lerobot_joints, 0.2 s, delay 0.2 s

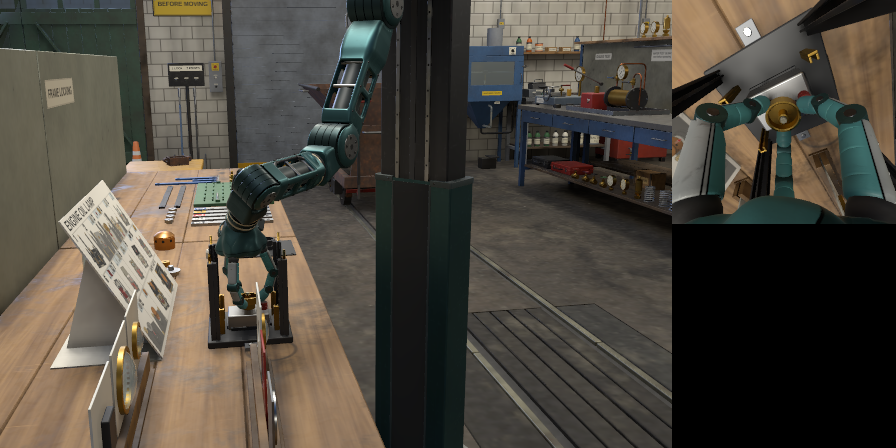R joints -9 26 62 -38 -101 -81, 485 3 72, -10 1 -100, 9 100 0, 35, tips 0 -26 152, 21 12 152, -23 13 152. Torso joints 826. Base. Camera 1306 969 517, -73 -65 -23, -66 75 -1
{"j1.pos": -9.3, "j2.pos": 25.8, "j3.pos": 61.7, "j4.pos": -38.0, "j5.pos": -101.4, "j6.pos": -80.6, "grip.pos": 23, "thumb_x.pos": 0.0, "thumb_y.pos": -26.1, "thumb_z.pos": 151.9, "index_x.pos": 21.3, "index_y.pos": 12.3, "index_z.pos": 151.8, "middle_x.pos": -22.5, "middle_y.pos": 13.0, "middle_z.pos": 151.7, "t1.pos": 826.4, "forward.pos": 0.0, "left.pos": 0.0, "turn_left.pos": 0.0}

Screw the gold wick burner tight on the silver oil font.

{"j1.pos": -4.6, "j2.pos": 33.9, "j3.pos": 47.3, "j4.pos": -24.8, "j5.pos": -113.6, "j6.pos": -49.1, "grip.pos": 13, "thumb_x.pos": 0.0, "thumb_y.pos": -18.4, "thumb_z.pos": 148.9, "index_x.pos": 12.3, "index_y.pos": 7.3, "index_z.pos": 147.7, "middle_x.pos": -12.7, "middle_y.pos": 7.1, "middle_z.pos": 147.6, "t1.pos": 826.4, "forward.pos": 0.0, "left.pos": 0.0, "turn_left.pos": 0.0}
